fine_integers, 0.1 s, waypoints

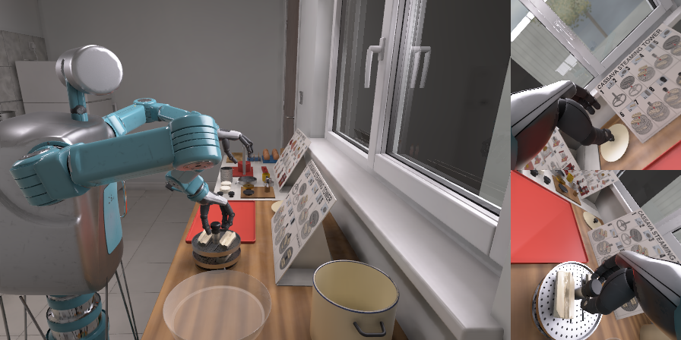R 441 -25 119, 4 -6 -100, 90 44 1, 42, tips 15 18 125, 21 74 125, 4 75 125. L 577 242 272, 42 -13 -90, -86 26 -44, 44, tips 15 -17 124, 21 -76 125, 4 -76 125. Base. Camera 341 -912 573, 23 93 -29, 97 -24 1
44087,-2475,11928,16273,26037,-474,4161,1500,1814,12477,2090,7433,12550,388,7516,12538,57720,24156,27164,-16866,22704,-5231,4411,1534,-1731,12426,2138,-7644,12534,384,-7640,12521,0,0,0

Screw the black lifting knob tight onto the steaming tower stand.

44011,-2566,11933,7846,29755,-86,4163,1501,1842,12484,2131,7372,12548,476,7518,12532,57723,24149,27200,-16981,22624,-5193,4381,1610,-1728,12424,2134,-7624,12532,389,-7576,12514,13,-61,5
